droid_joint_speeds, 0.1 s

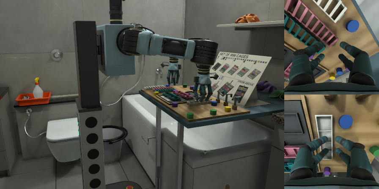R joints 81 39 -93 98 -99 83 -30, 477 -142 49, 0 0 -100, 0 -100 0, 17, tips 19 -17 131, 19 16 131, -19 17 131, -19 -16 131. L joints 109 43 -125 99 -79 66 94, 487 212 68, 0 -1 -100, 71 71 -1, 39, tips 19 28 131, 19 -27 131, -19 -27 131, -19 27 131. Torso joints 724. Base. Camera -218 -1133 380, 32 91 -26, 94 -34 0

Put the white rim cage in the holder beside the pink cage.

[0.00, 0.00, 0.00, 0.00, 0.00, 0.00, 0.00, 0.85, 0.000, 0.000, 0.000, 0.000, 0.000, 0.000, 0.000, 0.000, 0.000, 0.000, 0.000, 0.000, -0.03, 0.30, -0.03, -0.16, -0.05, 0.01, 0.16, 0.65, 0.000, 0.000, 0.000, 0.000, 0.000, 0.000, 0.000, 0.000, 0.000, 0.000, 0.000, 0.000, 0.000, 0.000, 0.000, 0.00]
